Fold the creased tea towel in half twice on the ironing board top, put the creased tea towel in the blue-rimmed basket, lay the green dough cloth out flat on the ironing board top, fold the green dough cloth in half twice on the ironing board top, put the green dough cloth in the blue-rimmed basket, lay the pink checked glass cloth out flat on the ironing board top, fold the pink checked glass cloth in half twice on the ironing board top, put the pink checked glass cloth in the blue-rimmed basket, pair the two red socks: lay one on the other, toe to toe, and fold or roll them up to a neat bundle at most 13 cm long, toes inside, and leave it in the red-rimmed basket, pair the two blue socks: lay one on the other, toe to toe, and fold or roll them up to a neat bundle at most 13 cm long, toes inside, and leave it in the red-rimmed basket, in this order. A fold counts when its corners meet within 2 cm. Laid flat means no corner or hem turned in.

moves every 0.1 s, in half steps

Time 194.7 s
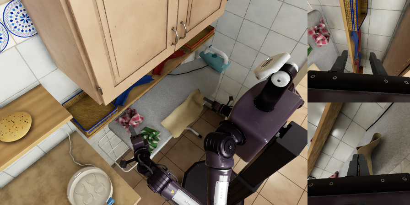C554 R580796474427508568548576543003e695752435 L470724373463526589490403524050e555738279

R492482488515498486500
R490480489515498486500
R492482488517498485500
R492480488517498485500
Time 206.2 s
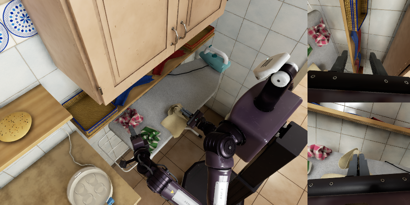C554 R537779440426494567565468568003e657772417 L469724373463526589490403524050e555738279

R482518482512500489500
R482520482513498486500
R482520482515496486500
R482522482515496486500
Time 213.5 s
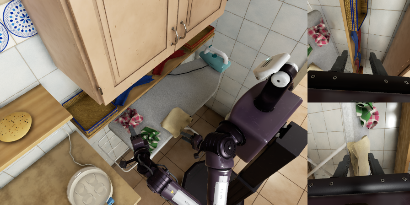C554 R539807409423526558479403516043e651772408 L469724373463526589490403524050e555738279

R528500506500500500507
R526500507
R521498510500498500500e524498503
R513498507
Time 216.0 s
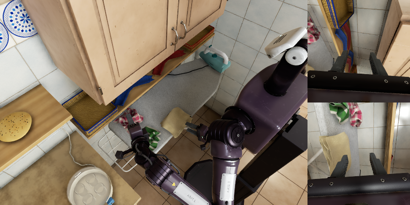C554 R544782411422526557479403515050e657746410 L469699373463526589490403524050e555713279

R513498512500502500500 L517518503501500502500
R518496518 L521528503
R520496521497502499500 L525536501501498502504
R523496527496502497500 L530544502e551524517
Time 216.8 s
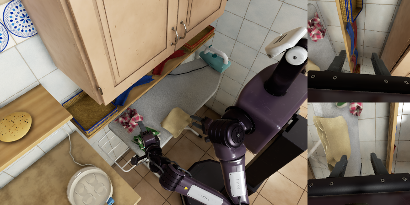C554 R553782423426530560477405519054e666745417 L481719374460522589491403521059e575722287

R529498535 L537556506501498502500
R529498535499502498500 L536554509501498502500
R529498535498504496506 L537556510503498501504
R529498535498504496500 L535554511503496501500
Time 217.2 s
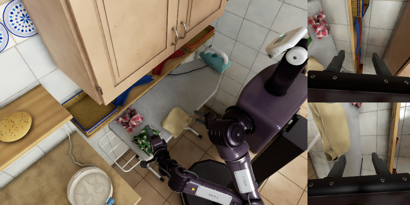C554 R559781431428533561475405521060e671743422 L489732377458520589492402519063e588722292

R530498536498504496500 L535554511
R530500536496504497500 L535554511503498501500
R526500534 L533550512503498501500
R517498520 L522530507e517486498
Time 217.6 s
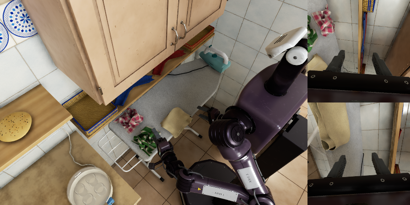C554 R565781438430535562474406523060e677740428 L496743379456519588492402517063e597722297

Le496478475
R503500501 L502502499500500500506e491476469
R511500512499502498500e503496514 L513520504e511496503
R522500529498504496500 L526542511503498501500e533518544
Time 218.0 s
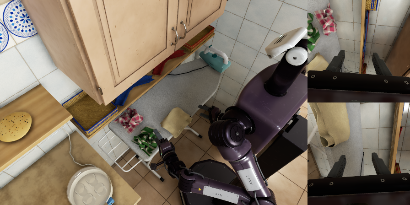C554 R567781440430536562474407524060e678739430 L498747379456518588492402517063e598718294

R528500537 L534550519503496501500e536516549
R532500540496502497500 L537550524501496502500e528506533
R534500541 L535552520501496502500e523500524
R534502541498500496500 L533552517503496501500e521500523
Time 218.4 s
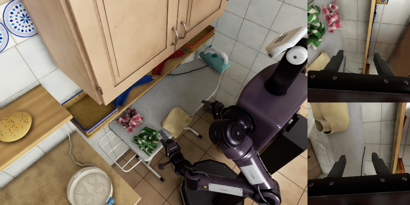C554 R574781449432538562472408526060e683735436 L505759384453516587493401515069e605720303

R533502544498500496500 L533552517503496501500e516498519
R535502547496500497500 L534552519504494503500e513498512
R537502551496500497500 L535552520504494503500
R538502552496500497500 L536550522503496501500
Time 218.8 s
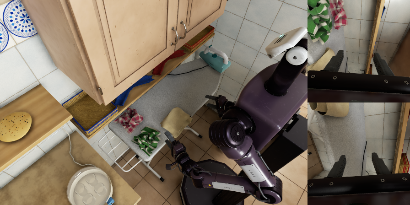C554 R582782460433542561470409529060e690727445 L513771389449513585494401511069e608720307

R538502552498500496500 L537550524503496501500
R539504550498500496500 L536550522503494501500e498502505
R535504547496500497500 L533550521503494501500e496504502
R533502544496500497500 L535550520501494502500e497510511
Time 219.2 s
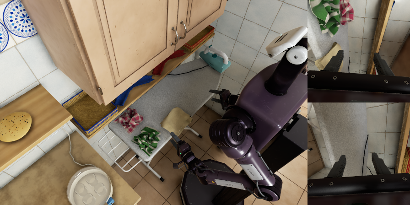C554 R590783472434545560467411531060e695716454 L521782394446511583495401509069e608722309

R529502539498500496500 L534550523503494501500e493512508
R527502536498500496500 L534550523503496501500e488516506
R523502531498500496500 L534550523503496501500e488518511
R519500524498500496500 L531548522503494501500e485520510
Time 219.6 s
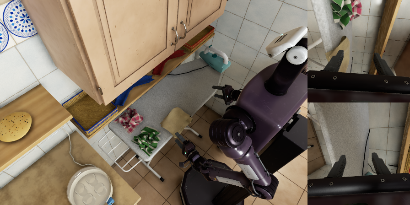C554 R596784480435547559465412532060e697708459 L529793400442508581496400507069e606725311

R513500516496502497500 L531548522503494501500e483522515
R506500508496500497500 L531550522503496501500e481524521
R504498503 L527548527503496501500e475528522
L520548530501496502500e470530520
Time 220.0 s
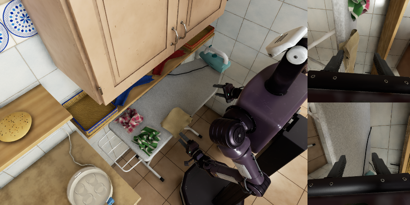C554 R598784482436549559464413534060e698704461 L535804406439506579497400505069e601731315

L515542529501496502500e470530524
L511534526503496501500e474526529
L507526523503498501500e481520528
L505520518501498502500e487516522
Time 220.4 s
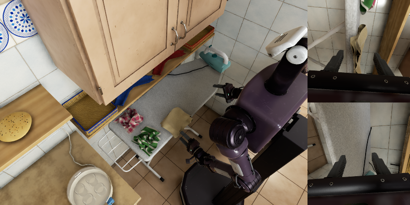C554 R598784482436549559464413534060e698704461 L537812412437503578499400503069e595736321

L504512507e493508513
hold
hold
hold
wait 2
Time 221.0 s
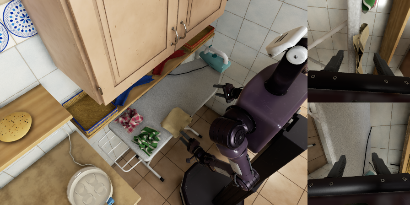C554 R598784482436549559464413534060e698704461 L538813413437503577499400503069e595737323

R497498495 L496500497
hold
hold
hold
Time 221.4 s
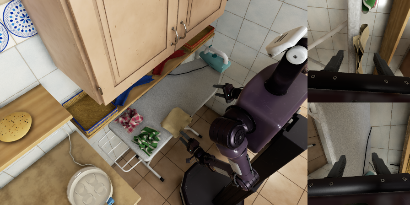C554 R597784481436549559464413534060e698704461 L537813413437503577499400503069e594738323

L491500500
L482502505502500499490
L481502507
L481502507500500500500
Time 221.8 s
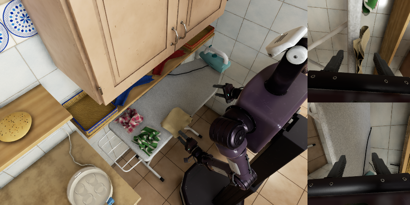C554 R597784482436549559464413534060e698704461 L534813415437503578498400503065e593739324

L480502506
L482500505
L489500501
hold
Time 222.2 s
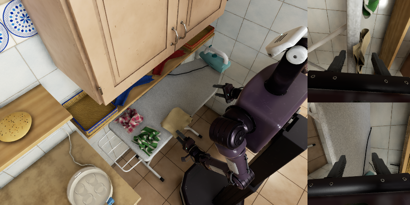C554 R597784482436549559464413534060e698704461 L531814416437503578498400503059e591740325

hold
hold
L501494497500500500493
L501488497500500500483
L501484497
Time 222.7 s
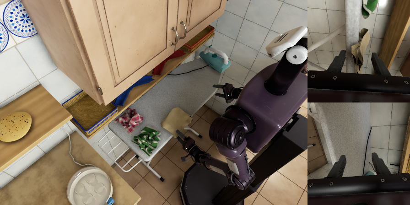C554 R597784482436549559464413534060e698704461 L531812416437503578498400503059e592739324

L501482497500500500473
L499480498
L499482498500500500478
L499486498
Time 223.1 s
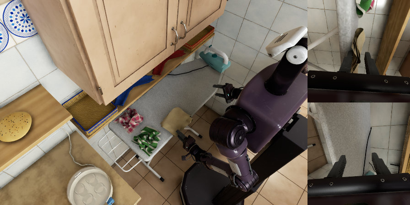C554 R597784482436549559464413534060e698704461 L531809416437504578498400503026e594738322

L497488499
L496492502
L493496504
L492498506
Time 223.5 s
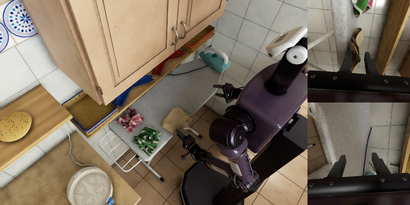C554 R597784482436549559464413534060e698704461 L530807417437504578498400503026e594737321

L491500505502500499488
L495502503
L499502498500500500474
L501502497
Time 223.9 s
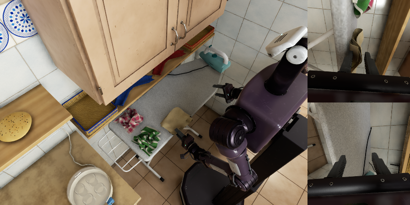C554 R597784482436549559464413534060e698704461 L529807418437503578498400503022e593738322

L501504497
hold
hold
hold
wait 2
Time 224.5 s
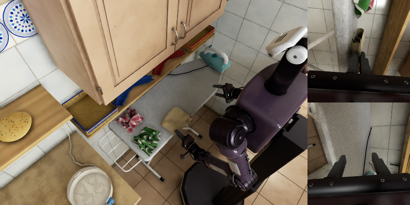C554 R597784482436549559464413534060e698704461 L529808418437503578498400503004e593738323

L499492498497500499500
L497482499494500496500
L496472502491500491500
L495464503488500490500
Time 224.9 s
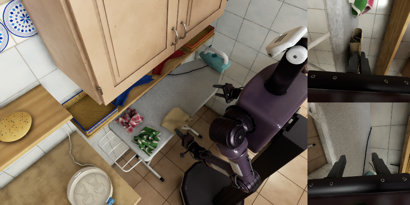C554 R597784482436549559464413534060e698704461 L529804418437509577495400507004e596736320

L496460505486500489500e516480469
L496460505487500488500e512482471
L495460503487500488500
L493460504486500489500
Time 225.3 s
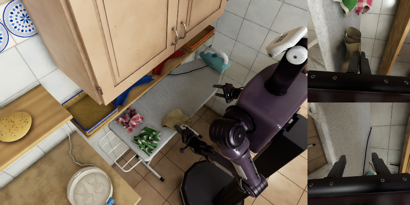C554 R597784481436549559464413534060e698705461 L527796420439522576486403518004e599732314

L494460505485500488500
L494462505487500488500
L492460506489498492500
L492460506492498493500
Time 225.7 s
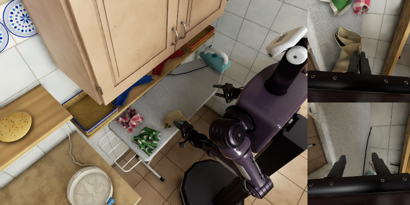C554 R597784482436549559464413534060e698704461 L526787422441535572479406527004e603729313

L492460506494500492500
L490458507493502495500
L488458508493500495500e496502500
L488460508493500495500e485508497
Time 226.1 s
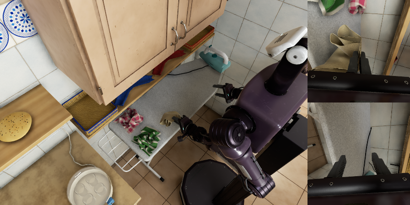C554 R597784482436549559464413534060e698704461 L524778424442542570474409533004e603728313

L488460508493500495500e489510501
L488460508495500494500e499508512
R499498498 L488460508495500494500e500508518
L487460509493500495500e488514515
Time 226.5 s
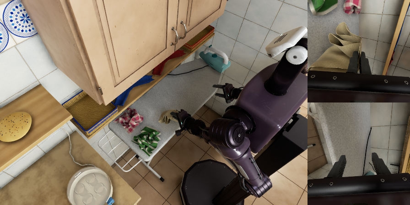C554 R597784482436549559464413534060e698705461 L521769426445548568470412537004e602730315

L487462509493500495500e475520513
L487462509493500495500e479522520
L485462510493500495500e476524523
L487464509493500495500e469526523
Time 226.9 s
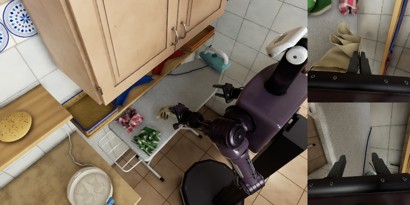C554 R597784482436549559464413534060e698705461 L518761429447554565467416542004e597735318

L489472505495498494500e476520523
L491480505495498496500e491514527
L496488502
hold
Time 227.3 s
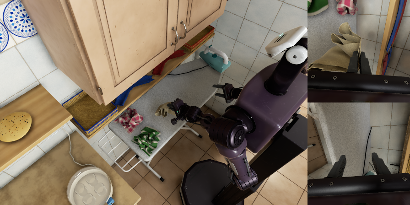C554 R597784482436549559464413534060e698704461 L516756431448557563464418545004e594738323

L500498496
hold
hold
hold
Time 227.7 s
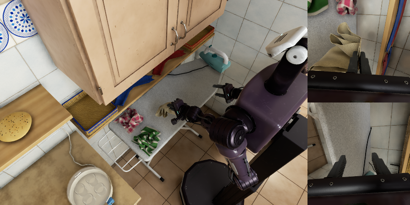C554 R597784482436549559464413534060e698705461 L516756431448557563464418545004e594738323

hold
hold
hold
hold
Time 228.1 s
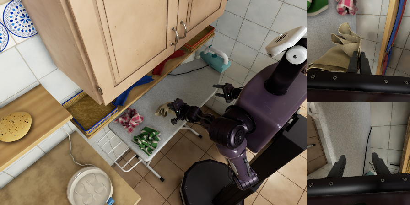C554 R597784482436549559464413534060e698705461 L516756431448557563464418545004e594738323

hold
hold
hold
hold
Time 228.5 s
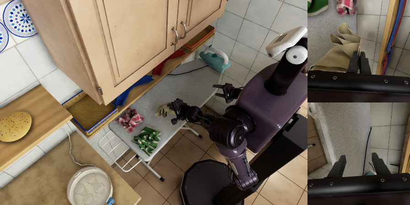C554 R597784482436549559464413534060e698705461 L516756431448557563464418545004e594738323

L500502509504502503500
L503504523510502506500
L505506531513500509500
L506508538515500512500
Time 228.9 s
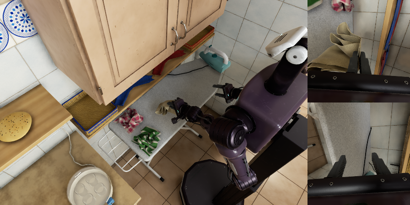C554 R597784482436549559464413534060e698705461 L517757435446551567468414540004e593739323

L507508539515500512500
L507508539515500512500
L507506539515500512500
L507506539515500512500
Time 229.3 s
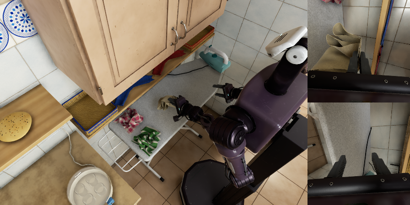C554 R597784482436549559464413534060e698705461 L518759445441537572477407529004e591740326

L506508538515500512500
L506506538515502512500
L507506539514502511500e480512522
L507506539514500511500e469514523
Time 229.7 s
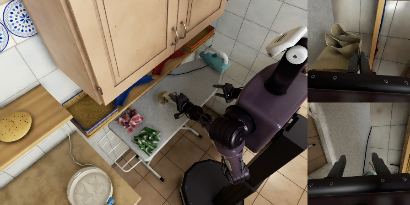C554 R597784482436549559464413534060e698705461 L520761455439524575485403519004e587743331

L505506531514500511500e473512523
L504506525512500510500e486508521
L504502512
hold
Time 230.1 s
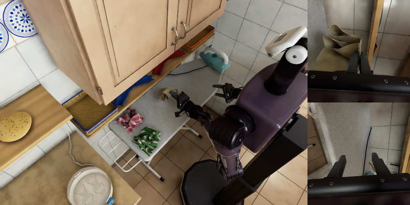C554 R597784482436550559464413534060e698705461 L521763461437514577492401511004e583744335

L500498496
hold
hold
hold
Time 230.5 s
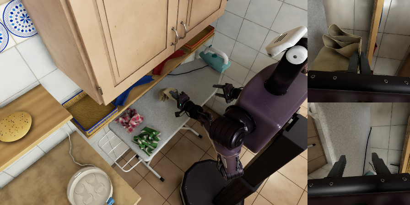C554 R597784482436549559464413534060e698705461 L521763461437514577492401511004e583744334

L499498498503500501500
L501500497
L500506496500500500500
L501514493497500499500
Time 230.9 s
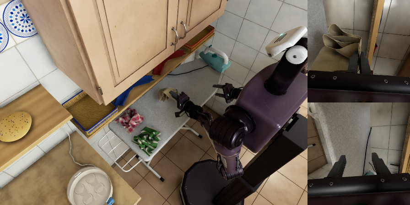C554 R597784482436549559464413534060e698705461 L521763461437514577492401511004e583744335

L500520491
L502526490499500498500
L503528489498500496500
L503528487496500497500
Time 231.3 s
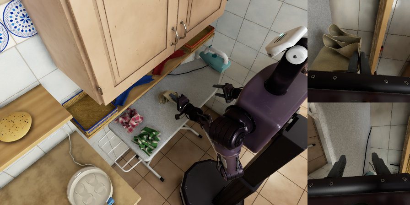C554 R597784482436549559464413534060e698705461 L521769459438516576490401513004e583744334

L503528487496500497500
L502526486496500497500
L502526486496500497500
L503526483495500496500
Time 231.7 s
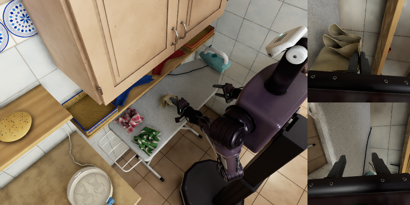C554 R597784482436549559464413534060e698705461 L521775457438520576488402516004e583744333

L502524481493500495500
L503522479492500493500
L502522477491500491500
L501522475491500491500
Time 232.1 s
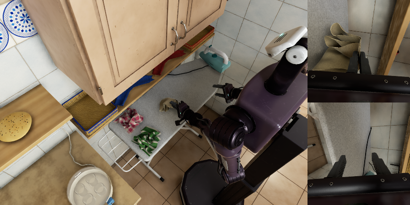C554 R597784482436549559464413534060e698705461 L522781453439528574482404522004e584744330

L502522472489500492500
L502522472489500492500
L502522472491500491500
L503520471491500491500
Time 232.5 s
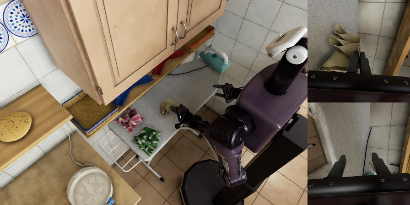C554 R597784482436549559464413534060e698705461 L522786447442538572476407530004e584743327

L502520470489500492500
L502522468489500492500
L501520470489500492500
L502520472489500492500
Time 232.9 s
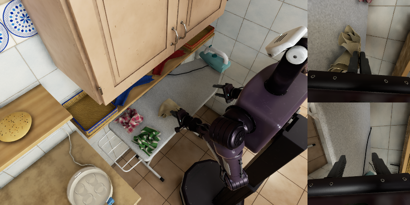C554 R597784482436549559464413534060e698705461 L523791441444547568471412537004e585742323

L502522474491500491500e509494495
L502522474491500491500
L502522474492500493500
L502522474492500493500
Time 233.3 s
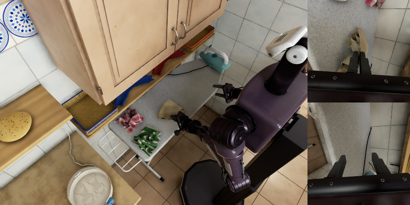C554 R597784482436549559464413534060e698704461 L523796436447555565466416543004e586741321

L504524473489500492500
L502522474490500494500
L502522474492500493500
L504522473491500491500
